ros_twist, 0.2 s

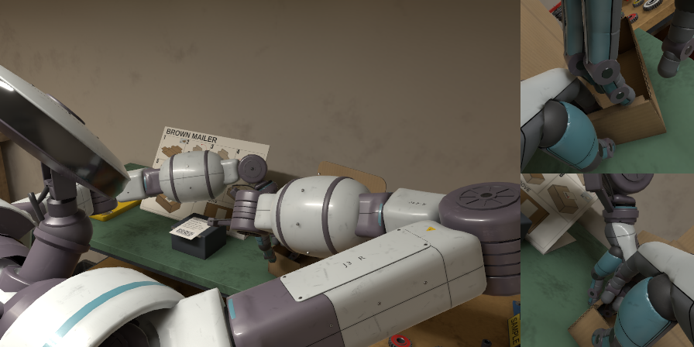R 694 -28 929, 33 -1 -94, 91 28 31, 37, tips 21 30 153, 29 88 154, 6 87 155. L 783 -12 866, 0 -5 -100, -12 99 -5, 5, tips 20 -54 151, 29 -76 153, 7 -83 153. Base. Camera -108 -528 1470, 77 53 -34, 58 -82 3

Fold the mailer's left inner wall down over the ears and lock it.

right_twist: {linear: {x: -0.002, y: -0.001, z: -0.026}, angular: {x: 0.00, y: 0.00, z: 0.00}}
right_gripper: {position: 0.037}
right_thumb: {thumb_x: 0.000, thumb_y: 0.000, thumb_z: 0.000}
right_index: {index_x: 0.000, index_y: 0.000, index_z: 0.000}
right_middle: {middle_x: 0.000, middle_y: 0.000, middle_z: 0.000}
left_twist: {linear: {x: 0.000, y: 0.000, z: 0.000}, angular: {x: 0.00, y: 0.00, z: 0.00}}
left_gripper: {position: 0.000}
left_thumb: {thumb_x: 0.004, thumb_y: 0.006, thumb_z: 0.004}
left_index: {index_x: 0.000, index_y: 0.000, index_z: 0.000}
left_middle: {middle_x: 0.000, middle_y: 0.000, middle_z: 0.000}
cmd_vel: {linear: {x: 0.000, y: 0.000}, angular: {z: 0.00}}
